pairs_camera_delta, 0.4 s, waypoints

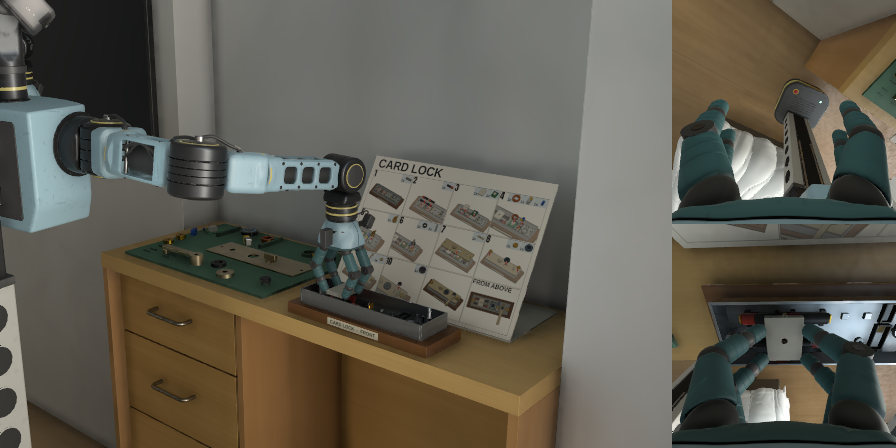R 10 118 1593, 0 96 28, 75 19 -63, 36, tips 19 -26 131, 19 27 131, -19 27 131, -19 -26 131. L -744 -201 2006, 0 96 28, 98 5 -17, 112, tips 19 66 131, 19 -66 131, -19 -66 131, -19 66 131. Base. Camera 613, 0 -96 -27

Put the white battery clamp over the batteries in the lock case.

R: position x=+0 y=+4 z=+1 rotation rx=+0.0 ry=+0.1 rz=-0.5 grip=-15 thumb thumb_x=+0 thumb_y=+2 thumb_z=+0 index index_x=+0 index_y=-6 index_z=-1 middle middle_x=+0 middle_y=-4 middle_z=-1 ring ring_x=+0 ring_y=+4 ring_z=-1 | L: position x=+0 y=+0 z=+1 rotation rx=-0.4 ry=+0.5 rz=+0.4 | base forward=+0 left=+0 turn_left=+0.0
